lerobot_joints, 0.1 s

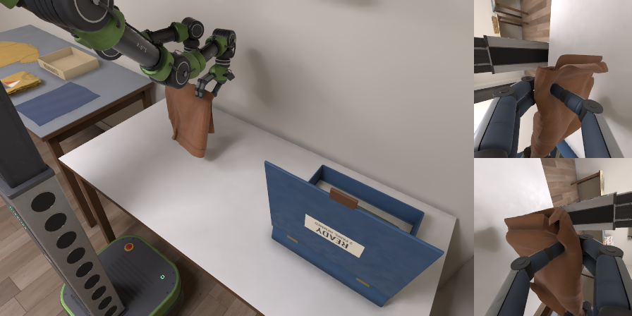R joints -11 39 53 -4 -107 -163, 542 -116 302, -81 -1 -59, -58 18 79, 3, tips 0 9 139, 12 29 146, -12 29 146. L joints -16 39 54 3 -104 -164, 541 56 302, -78 0 -62, 62 1 -78, 3, tips 0 3 143, 12 -18 147, -12 -16 147. Torso joints 843. Base. Camera -228 -872 965, 59 45 -67, 62 -78 2
{"right_j1.pos": -11.3, "right_j2.pos": 38.8, "right_j3.pos": 53.5, "right_j4.pos": -4.3, "right_j5.pos": -107.2, "right_j6.pos": -162.7, "right_grip.pos": 2, "right_thumb_x.pos": 0.0, "right_thumb_y.pos": 8.7, "right_thumb_z.pos": 139.0, "right_index_x.pos": 11.5, "right_index_y.pos": 28.8, "right_index_z.pos": 146.0, "right_middle_x.pos": -11.5, "right_middle_y.pos": 28.9, "right_middle_z.pos": 145.7, "left_j1.pos": -15.6, "left_j2.pos": 39.0, "left_j3.pos": 54.2, "left_j4.pos": 3.1, "left_j5.pos": -104.0, "left_j6.pos": -163.5, "left_grip.pos": 3, "left_thumb_x.pos": 0.0, "left_thumb_y.pos": 3.2, "left_thumb_z.pos": 142.6, "left_index_x.pos": 11.5, "left_index_y.pos": -18.4, "left_index_z.pos": 146.7, "left_middle_x.pos": -11.5, "left_middle_y.pos": -16.0, "left_middle_z.pos": 146.7, "t1.pos": 843.2, "forward.pos": 0.0, "left.pos": 0.0, "turn_left.pos": 0.0}

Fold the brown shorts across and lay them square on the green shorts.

{"right_j1.pos": -9.7, "right_j2.pos": 44.6, "right_j3.pos": 44.9, "right_j4.pos": -5.2, "right_j5.pos": -109.4, "right_j6.pos": -164.2, "right_grip.pos": 0, "right_thumb_x.pos": 0.0, "right_thumb_y.pos": 19.1, "right_thumb_z.pos": 133.3, "right_index_x.pos": 11.5, "right_index_y.pos": 13.4, "right_index_z.pos": 142.4, "right_middle_x.pos": -11.5, "right_middle_y.pos": 13.7, "right_middle_z.pos": 141.5, "left_j1.pos": -16.5, "left_j2.pos": 45.5, "left_j3.pos": 44.7, "left_j4.pos": 4.6, "left_j5.pos": -104.7, "left_j6.pos": -162.6, "left_grip.pos": 0, "left_thumb_x.pos": 0.0, "left_thumb_y.pos": -15.3, "left_thumb_z.pos": 132.3, "left_index_x.pos": 11.5, "left_index_y.pos": 0.2, "left_index_z.pos": 139.1, "left_middle_x.pos": -11.5, "left_middle_y.pos": 2.9, "left_middle_z.pos": 138.6, "t1.pos": 843.3, "forward.pos": 0.0, "left.pos": 0.1, "turn_left.pos": 0.0}
